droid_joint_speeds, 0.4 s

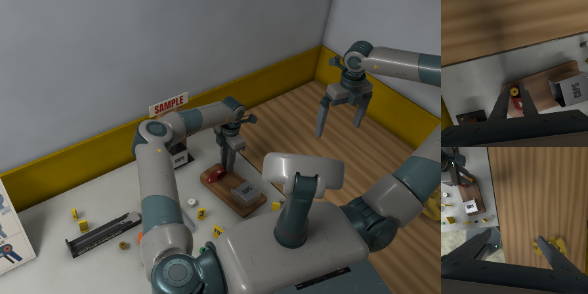R joints -13 126 23 118 -55 80 -144, 448 -404 310, 0 0 -100, 0 -100 0, 128. L joints 93 -4 -105 67 -81 77 -9, 642 -125 45, 0 0 -100, -98 -18 0, 27. Torso joints 647. Base. Camera -397 372 1239, 66 -30 -69, -37 -93 5

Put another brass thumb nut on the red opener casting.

[0.00, 0.00, 0.00, 0.00, 0.00, 0.00, 0.00, 0.00, 0.06, 0.03, 0.03, 0.05, 0.04, 0.05, 0.01, 0.79, 0.001, 0.000, 0.000, 0.000]
